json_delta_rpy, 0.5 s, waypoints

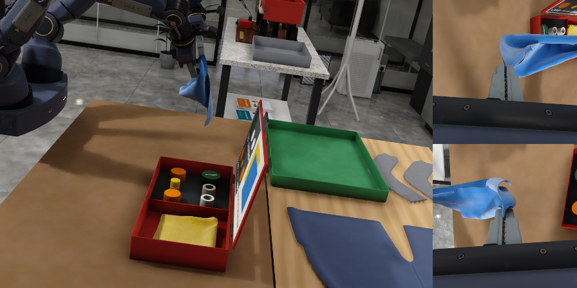R 637 -135 1149, 28 47 -84, 14 -88 -45, 2. L 639 124 1149, 27 -47 -84, -15 -88 44, 2. Base. Camera 733 -1647 1573, 0 92 -39, 99 6 13

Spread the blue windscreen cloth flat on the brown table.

{"right": {"position": {"x": 0.4, "y": -13.0, "z": 0.2}, "rotation": {"roll": -0.2, "pitch": 0.6, "yaw": 0.2}, "grip": 0.00}, "left": {"position": {"x": -0.2, "y": 13.2, "z": 0.3}, "rotation": {"roll": 0.7, "pitch": 0.5, "yaw": -0.2}, "grip": 0.00}, "base": {"forward": -0.1, "left": 0.1, "turn_left": 0.0}}
